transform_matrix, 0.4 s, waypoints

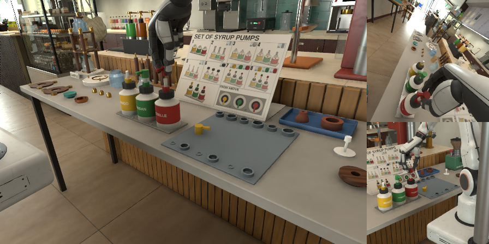R 572 -98 194, 0 -1 -100, 44 90 -1, 16, tips 21 47 176, 34 84 178, 9 85 178, -15 61 79, -31 60 72. Base. Camera 19 -576 338, 73 55 -41, 59 -81 -4
matrix: -0.897 0.442 -0.002 0.572 0.442 0.897 -0.008 -0.098 -0.001 -0.008 -1.000 0.194; gripper: 0.016; thumb: 0.021 0.047 0.176; index: 0.034 0.084 0.178; middle: 0.009 0.085 0.178; ring: -0.015 0.061 0.079; little: -0.031 0.060 0.072
base: 0.000 0.000 0.000

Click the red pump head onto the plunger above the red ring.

matrix: -0.897 0.442 0.002 0.571 0.442 0.897 0.000 -0.098 -0.002 0.001 -1.000 0.189; gripper: 0.001; thumb: 0.023 0.063 0.172; index: 0.033 0.076 0.175; middle: 0.009 0.077 0.175; ring: -0.014 0.060 0.080; little: -0.031 0.059 0.072
